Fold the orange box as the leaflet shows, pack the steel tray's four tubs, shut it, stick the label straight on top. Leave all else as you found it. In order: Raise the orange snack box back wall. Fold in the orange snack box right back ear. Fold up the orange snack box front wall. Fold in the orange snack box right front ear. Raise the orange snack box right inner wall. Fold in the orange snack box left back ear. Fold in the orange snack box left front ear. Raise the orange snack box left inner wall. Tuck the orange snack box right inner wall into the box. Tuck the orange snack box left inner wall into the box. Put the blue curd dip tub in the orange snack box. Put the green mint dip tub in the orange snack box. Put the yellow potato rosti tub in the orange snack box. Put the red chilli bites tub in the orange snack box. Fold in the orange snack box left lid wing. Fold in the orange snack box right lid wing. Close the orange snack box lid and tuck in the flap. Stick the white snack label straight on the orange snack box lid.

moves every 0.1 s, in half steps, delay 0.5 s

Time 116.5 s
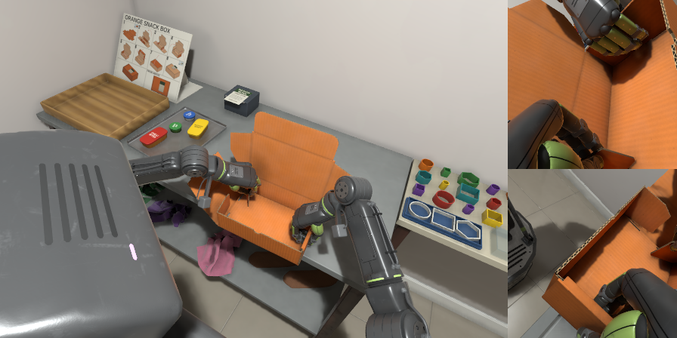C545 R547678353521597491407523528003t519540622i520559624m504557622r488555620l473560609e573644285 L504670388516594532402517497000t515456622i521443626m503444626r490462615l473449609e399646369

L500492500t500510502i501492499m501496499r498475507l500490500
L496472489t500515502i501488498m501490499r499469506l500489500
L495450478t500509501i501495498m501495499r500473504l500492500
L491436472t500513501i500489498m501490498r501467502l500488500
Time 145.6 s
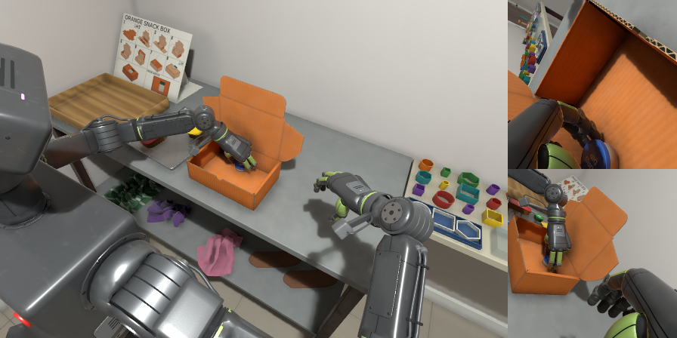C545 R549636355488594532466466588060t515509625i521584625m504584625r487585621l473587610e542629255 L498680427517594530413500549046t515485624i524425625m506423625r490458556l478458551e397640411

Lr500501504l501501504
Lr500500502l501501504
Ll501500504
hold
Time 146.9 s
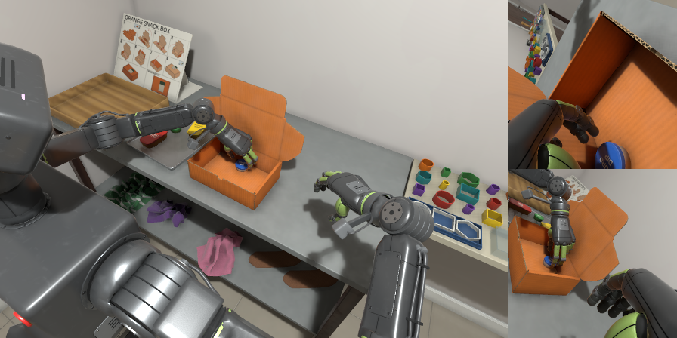C545 R550636355488594532466466588060t515509625i521584625m504584625r487585621l473587610e542629255 L498672427517594530413500549059t515490624i524417625m506416625r490460566l479462562e397638412

L376488548496484500500i500498500
L373490549495484502500t501503500i500497500m500497500
L376490548495484502500
L380488550496484500500t500503500i500497500m500497500
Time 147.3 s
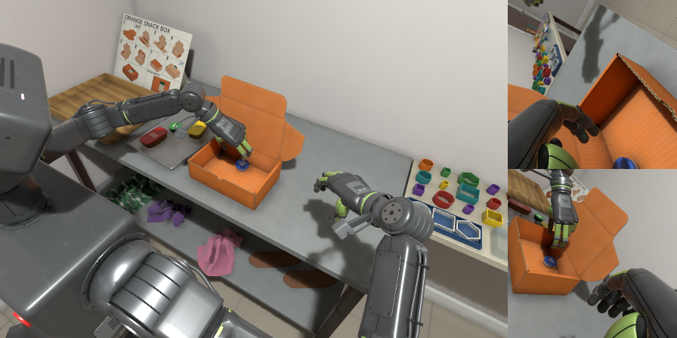C545 R549636355488594532466466588060t515509625i521584625m504584625r487585621l473587610e542629255 L492657419517594530413500549059t515490624i524417625m506416625r490460566l479461560e392631415

L385492552495482502500t500502500
L391496559495482502500t500502500
L409506572495474502500m500499500e440488481
L428516588493466501500e462492487
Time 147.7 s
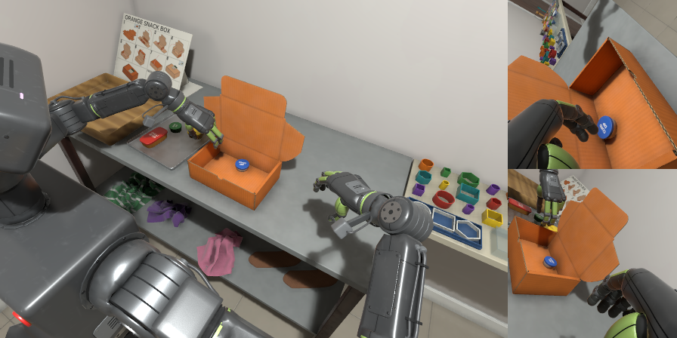C545 R549636355488594532466466588060t515509625i521584625m504584625r487585621l473587610e542629255 L465653429513595529407501537064t515493624i524413625m506413625r490460566l479461560e370630417

L451528601490458502500e495500497
L468536611488452501500e517504506
L478540618488448501500e537500515
L483540613490450502500e548506516
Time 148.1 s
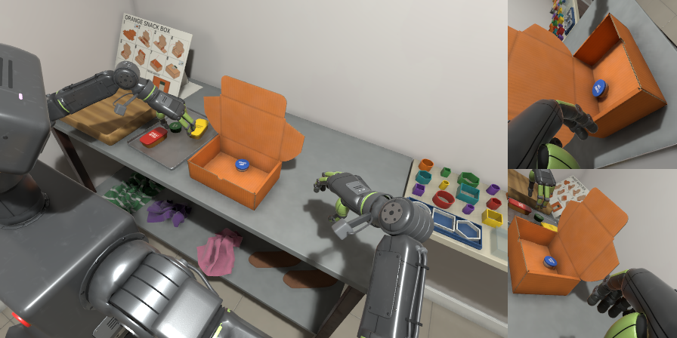C545 R549636355488594532466466588060t515509625i521584625m504584625r487585621l473587610e542629255 L444652439509596528404502527069t515495624i524411625m506411625r490460566l479461560e349629413

L489524570495470502500e533504509
L495506524500488500500
hold
hold
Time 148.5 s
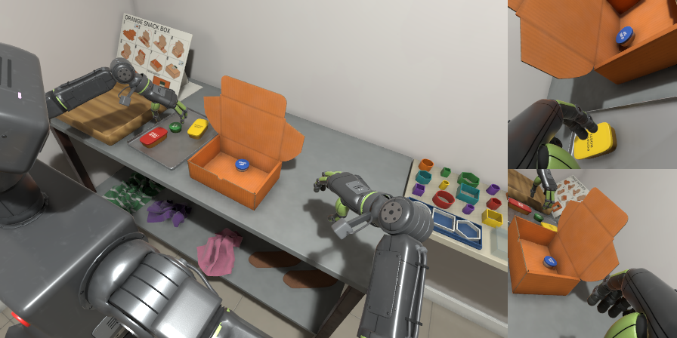C545 R549636355488594532466466588060t515509625i521584625m504584625r487585621l473587610e542629255 L432659463500598521400501492070t515496624i524411625m506411625r490460566l479461560e346628412

hold
hold
L502500501
hold
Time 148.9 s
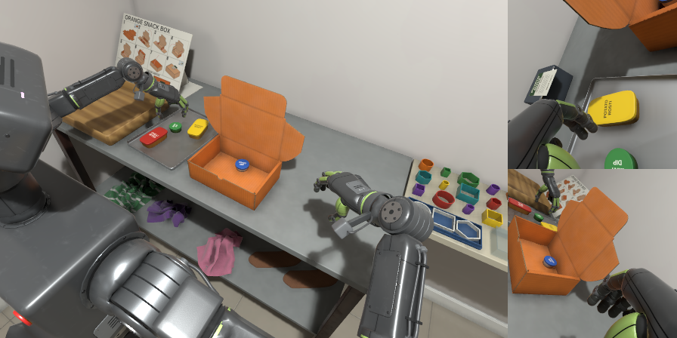C545 R549636355488594532466466588060t515509625i521584625m504584625r487585621l473587610e542629255 L430664476495599516404500472070t515496624i524411625m506411625r490460566l479461560e353629414

hold
hold
L499522506
L498548514
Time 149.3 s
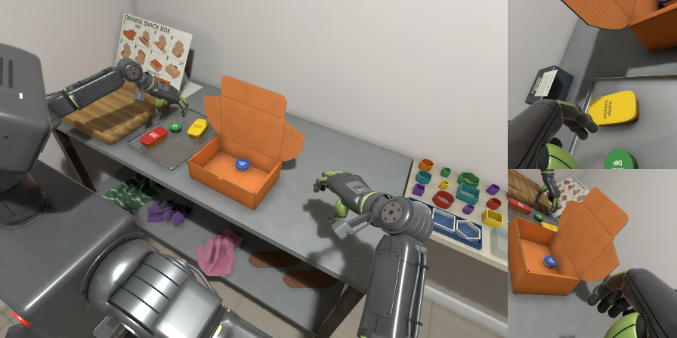C545 R549636355488594532466466588060t515509625i521584625m504584625r487585621l473587610e542629255 L430664476495599517404500473070t515496624i524411625m506411625r490460566l479461560e353629414

L497556512
L497548507
L499542502
L498538499
L498522499
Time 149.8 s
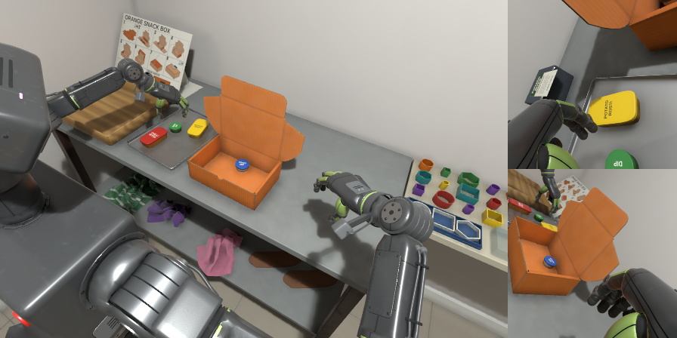C545 R549636355488594532466466588060t515509625i521584625m504584625r487585621l473587610e542629255 L430666477495598517404500473070t515496624i524411625m506411625r490460566l479461560e354630414

hold
hold
Lt500493500i500506500m500506500
Lt500487500i500512500m500512500
